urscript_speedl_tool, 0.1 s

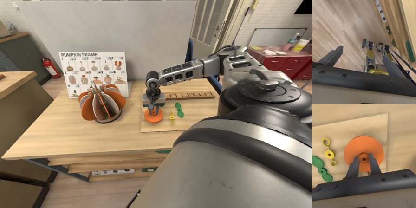R -13 450 382, -1 100 0, -99 0 -13, 27. L -345 202 -106, 0 100 0, 67 0 74, 110. Base. Head -48 45. Camera 504, 0 71 71, 100 0 0

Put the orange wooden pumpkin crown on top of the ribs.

speedl(in_tool([-0.036, 0.129, -0.191, 0.07, 0.02, 0.07]), a=5) # right
rq_move(255) # right
speedl(in_tool([0.000, 0.000, 0.000, 0.00, 0.00, 0.00]), a=5) # left
rq_move(0) # left
set_base([0.000, 0.000, 0.00])
set_head([0.00, 0.00])
